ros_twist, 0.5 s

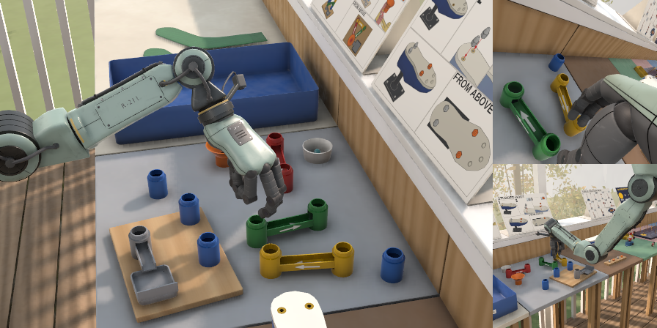R 686 -221 110, -1 0 -100, 28 -96 0, 49, tips 20 22 148, 31 90 150, 8 91 150, -13 48 80. Base. Camera 213 -1124 857, 38 74 -55, 88 -47 -3

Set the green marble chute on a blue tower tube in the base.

twist: {linear: {x: 0.085, y: 0.007, z: -0.032}, angular: {x: 0.01, y: 0.00, z: -0.66}}
gripper: {position: 0.050}
thumb: {thumb_x: 0.000, thumb_y: 0.000, thumb_z: 0.000}
index: {index_x: 0.000, index_y: 0.000, index_z: 0.000}
middle: {middle_x: 0.000, middle_y: 0.000, middle_z: 0.000}
ring: {ring_x: 0.000, ring_y: 0.000, ring_z: 0.000}
cmd_vel: {linear: {x: 0.000, y: 0.000}, angular: {z: 0.000}}
